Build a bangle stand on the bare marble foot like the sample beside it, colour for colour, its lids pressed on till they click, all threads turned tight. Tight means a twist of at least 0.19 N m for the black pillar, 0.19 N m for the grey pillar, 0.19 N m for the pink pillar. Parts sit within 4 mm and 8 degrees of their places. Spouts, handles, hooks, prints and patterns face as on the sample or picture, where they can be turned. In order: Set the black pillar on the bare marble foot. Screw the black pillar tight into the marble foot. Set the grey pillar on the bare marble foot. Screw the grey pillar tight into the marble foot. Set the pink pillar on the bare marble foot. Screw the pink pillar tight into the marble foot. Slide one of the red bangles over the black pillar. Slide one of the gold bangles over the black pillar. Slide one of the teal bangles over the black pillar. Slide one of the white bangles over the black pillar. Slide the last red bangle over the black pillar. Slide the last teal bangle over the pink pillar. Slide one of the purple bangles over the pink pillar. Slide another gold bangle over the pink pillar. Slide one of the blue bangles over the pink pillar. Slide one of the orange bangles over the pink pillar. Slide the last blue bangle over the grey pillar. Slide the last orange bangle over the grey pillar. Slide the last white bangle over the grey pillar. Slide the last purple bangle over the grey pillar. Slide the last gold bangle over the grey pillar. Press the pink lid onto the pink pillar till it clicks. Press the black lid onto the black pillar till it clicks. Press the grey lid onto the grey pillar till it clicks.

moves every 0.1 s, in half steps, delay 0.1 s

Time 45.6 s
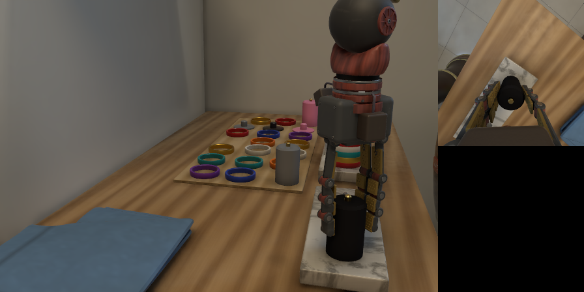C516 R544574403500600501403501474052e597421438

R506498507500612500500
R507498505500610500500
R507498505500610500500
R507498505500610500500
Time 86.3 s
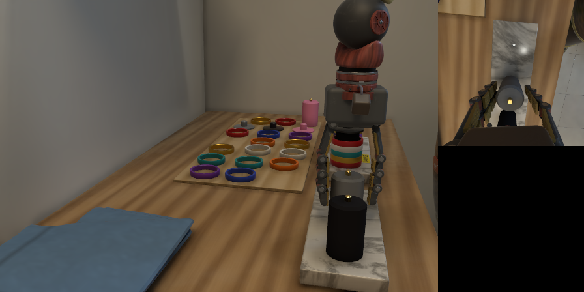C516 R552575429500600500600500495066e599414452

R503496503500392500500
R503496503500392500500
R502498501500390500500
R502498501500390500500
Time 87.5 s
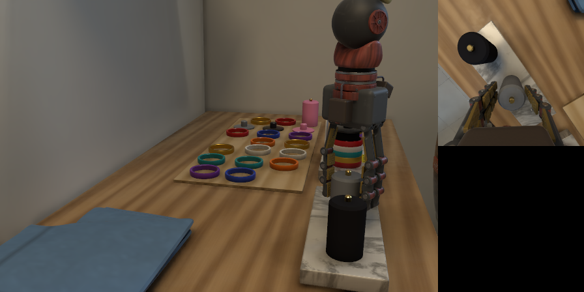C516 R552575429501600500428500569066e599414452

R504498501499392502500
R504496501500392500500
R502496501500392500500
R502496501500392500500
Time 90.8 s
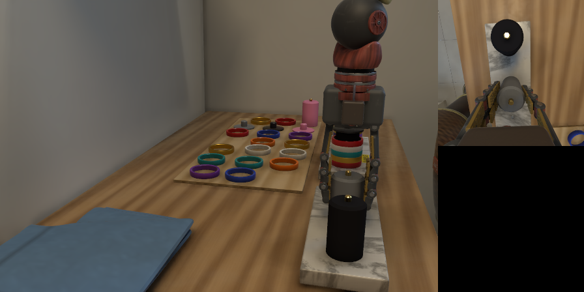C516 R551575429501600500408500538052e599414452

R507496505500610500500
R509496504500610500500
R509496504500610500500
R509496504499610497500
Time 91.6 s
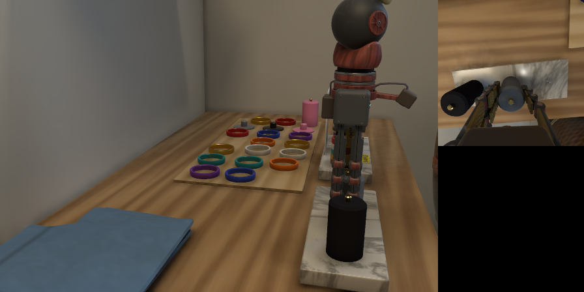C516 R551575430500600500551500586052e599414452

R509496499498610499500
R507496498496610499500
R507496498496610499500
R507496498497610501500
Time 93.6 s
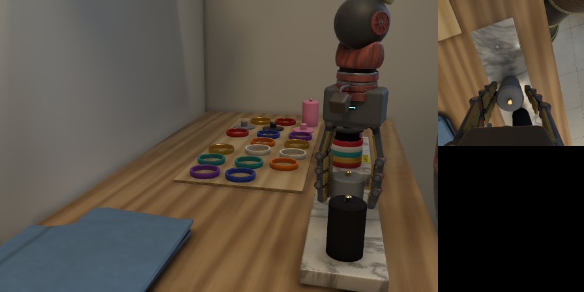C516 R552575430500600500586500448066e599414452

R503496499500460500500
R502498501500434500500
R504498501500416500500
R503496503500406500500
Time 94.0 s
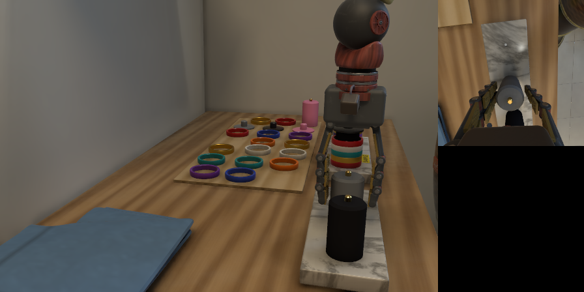C516 R552575429500600500596500474066e599414452

R504496501499404502500
R502496501499410502500
R502496501500424500500
R501496503500448500500
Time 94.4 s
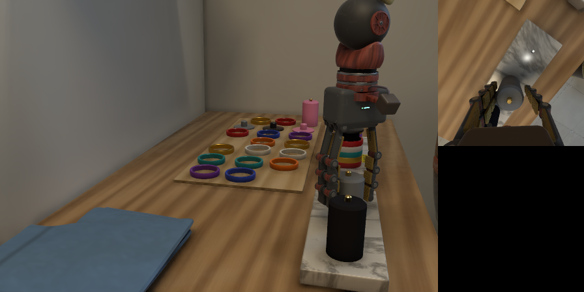C516 R552575429500600499591500541066e599414452

R501498503500476500500
hold
hold
hold
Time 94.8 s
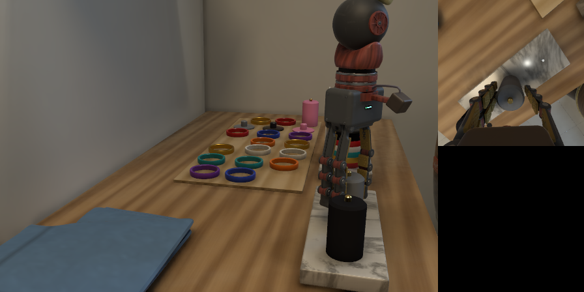C516 R552575430500600499579500561066e599414452

R504496501500500500480
hold
hold
hold
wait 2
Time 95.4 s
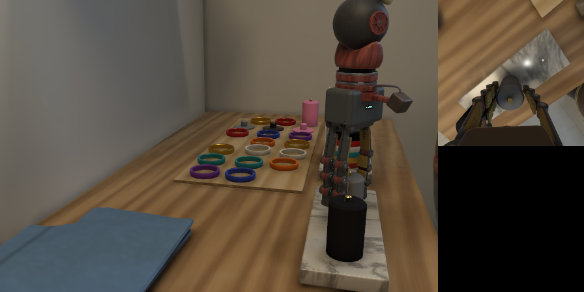C516 R552575429500600500579500561056e599414452

hold
hold
R503496503500500500492
hold
R503496503500514500500
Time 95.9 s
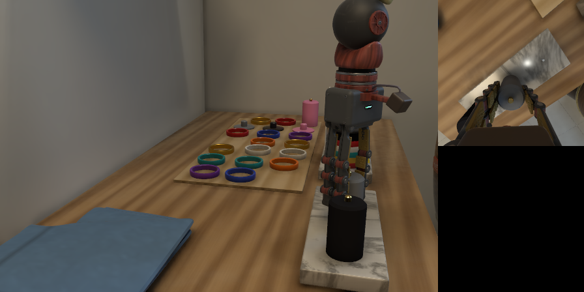C516 R552575429500600499579500561053e599414452

R503496503500540500500
R503498503500566500500
R505498504500584500500
R505498504500594500500
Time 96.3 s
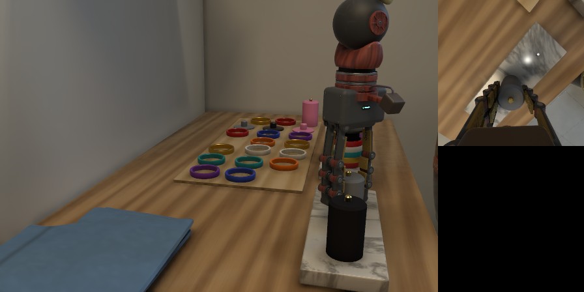C516 R552575429500600499592500538053e599414452

R505498504500598500500
R505498504500592500500
R505498504500578500500
R507498503500554500500
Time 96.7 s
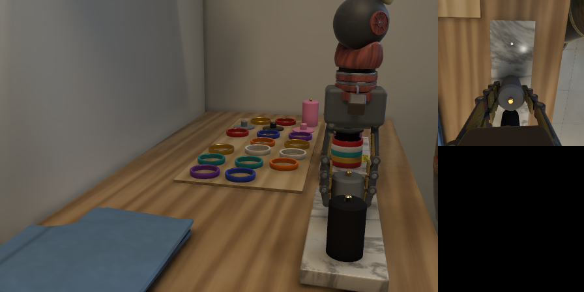C516 R552575429499600500596501471052e599414452

R507496503500526500500
hold
Re482502491
hold
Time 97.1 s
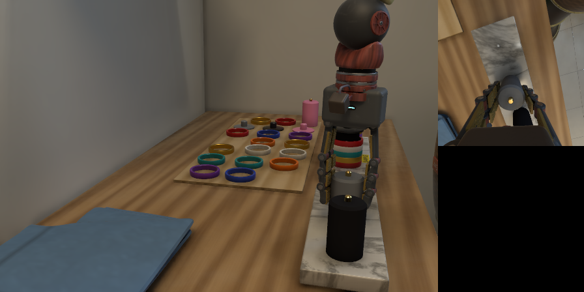C516 R552575429499600500586501449052e600414452

hold
hold
R507496503501502498514
hold
hold
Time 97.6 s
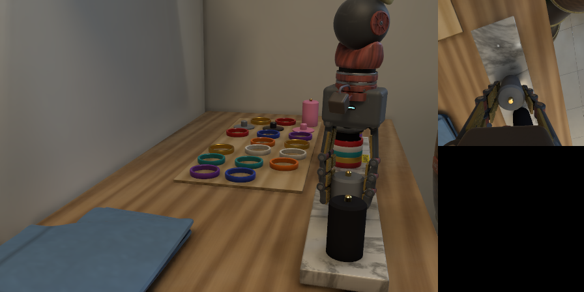C516 R552575429499600500586501449052e599414452

hold
hold
R499498502
R499500502500486500500
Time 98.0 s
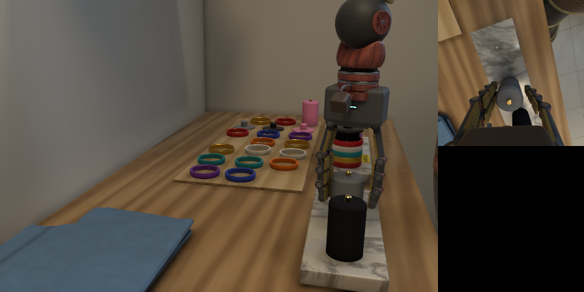C516 R553575429500600500586500448067e599414451

R500498500500460500500
R502496501500434500500
R504494501500416500500
R503496503500406500500
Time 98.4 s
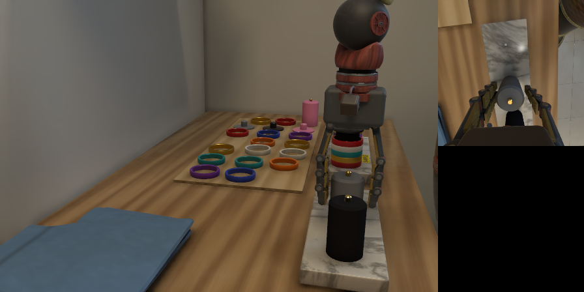C516 R552575429500600500596500473067e599414451

R501496503500402500500
R502498501500410500500
R502496501500424500500
R504496501500448500500
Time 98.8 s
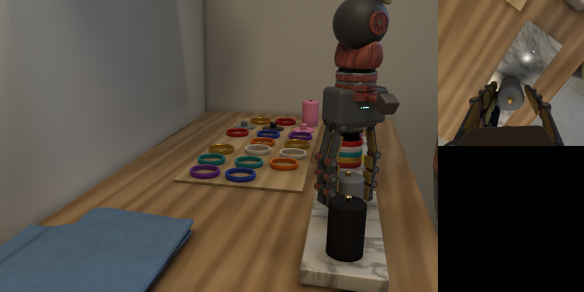C516 R552575429500600500591500541067e599414452

R501496503499476502500
hold
hold
hold
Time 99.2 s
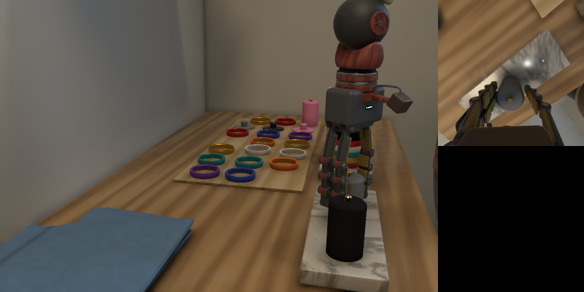C516 R552575430500600500579500562067e599414452

R502496501500500500480
hold
hold
hold
hold
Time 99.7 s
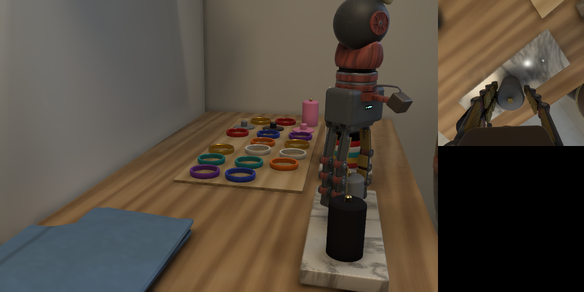C516 R552575430500600500579500562060e599414452

hold
hold
hold
R504498501500500500492
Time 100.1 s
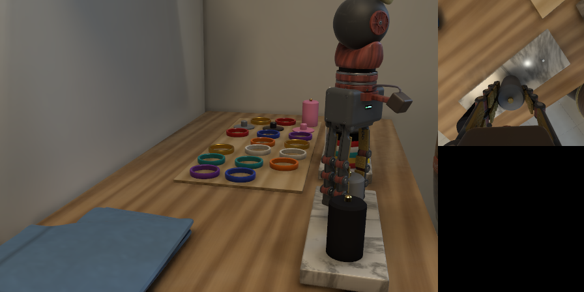C516 R552575429500600500579500562053e599414452

hold
R504498501498514499500
R504498501498540499500
R504498501500566500500
R504498501500584500500
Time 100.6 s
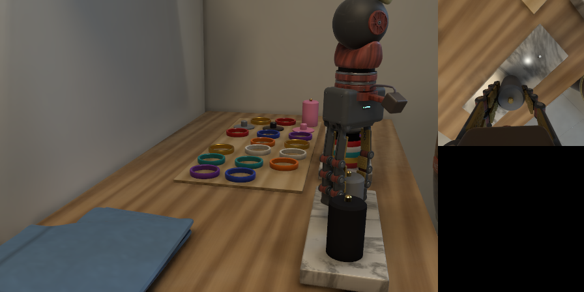C516 R552575429500600499589500545052e599414452

R506498502500594500500
R506498502500598500500
R506498502498592499500
R506498502498578499500
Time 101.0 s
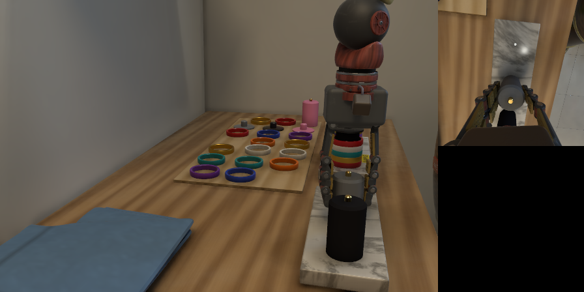C516 R552575429499600500598501478052e599414452

R506498502500554500500
R506498502501524498500
hold
hold
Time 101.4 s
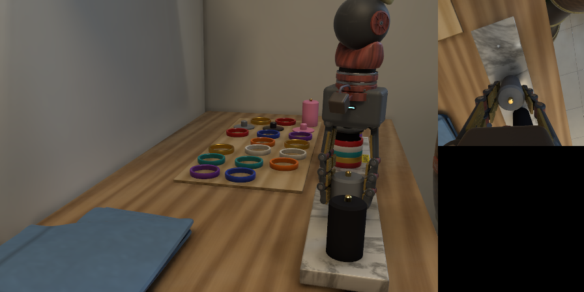C516 R552575429499600500586501449052e599414452

R506498502500500500514
hold
hold
R506498502501500498500
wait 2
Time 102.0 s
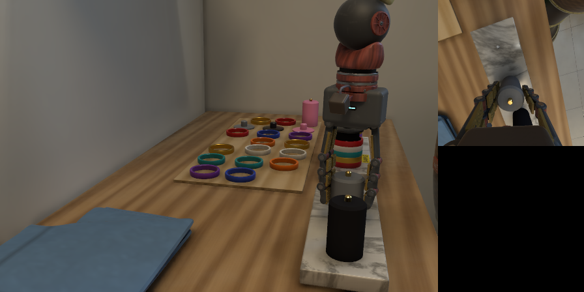C516 R552576430500600500586500449058e599414452

hold
hold
R501496503500496500500
R502496501500474500500
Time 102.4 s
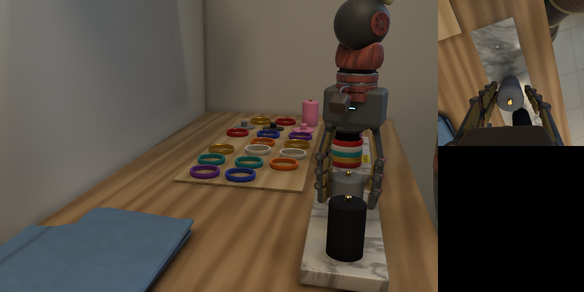C516 R552576429500600500586500449066e599414451

R502496501499448502500
R502496501499424502500
R503496503500410500500
R503496503500404500500
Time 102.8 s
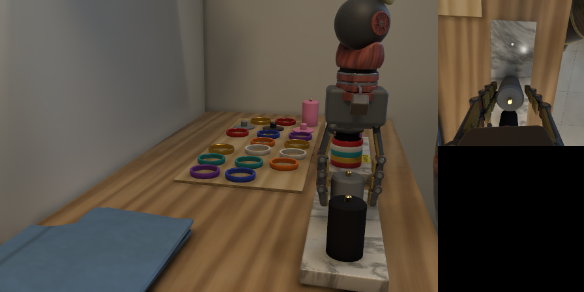C516 R552575429499600500599501490066e599414452

R502496501500404500500
R502496501500416500500
R502496501500434500500
R503498503500462500500
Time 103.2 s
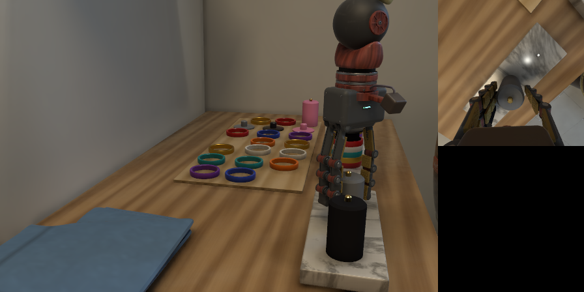C516 R552575429500600499585500552066e599414452

hold
hold
R502496501
R502496501500500500480
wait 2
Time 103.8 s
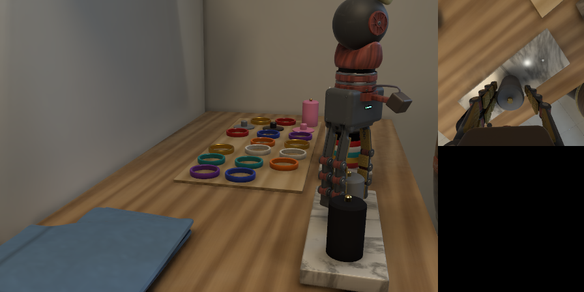C516 R552575430500600499579500561066e599414452

hold
hold
hold
hold
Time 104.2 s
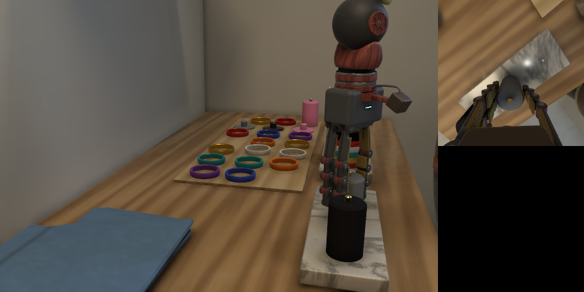C516 R552575429500600499579500561054e599414452

hold
hold
R504496501500500500492
R504496501500504500500
R504496501500526500500
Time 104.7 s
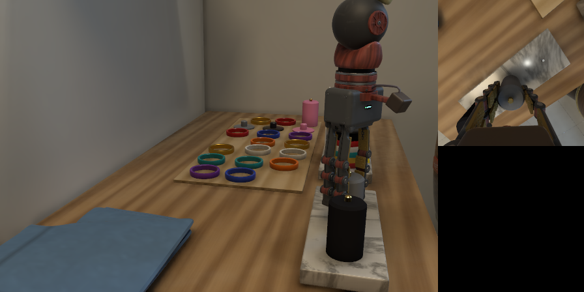C516 R552575429500600499579500561052e599414452

R504496501500554500500
R504496501500576500500
R504496501500590500500
R506496502500598500500
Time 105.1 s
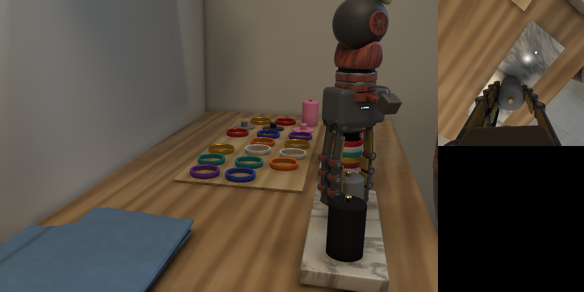C516 R552575429500600499595500531052e599414452

R505496504500598500500
R505496504500586500500
R506496502500568500500
R506496502500540500500
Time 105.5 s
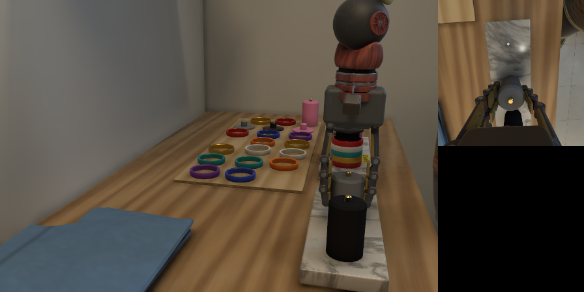C516 R552575429499600500593500464052e599414452

hold
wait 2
R506496502500500500514
hold
hold
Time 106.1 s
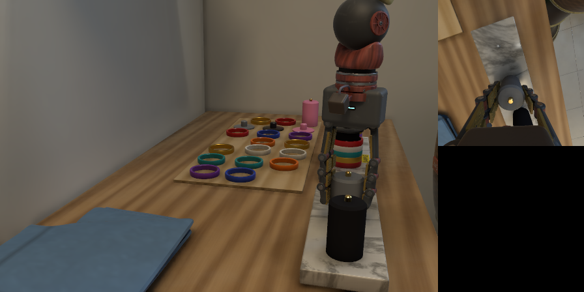C516 R552575429499600500586500449052e599414452

hold
hold
hold
R501498503500486500500
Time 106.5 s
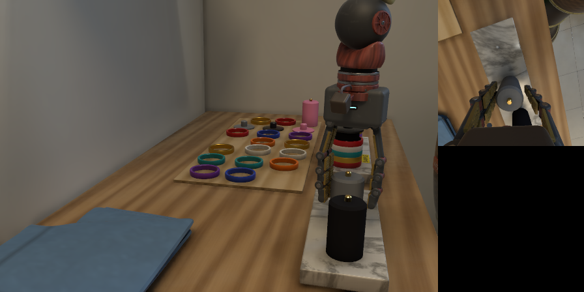C516 R552575429499600500586500449066e599414452

R501498503500462500500
R502496501500436500500
R502496501500416500500
R504496501500406500500
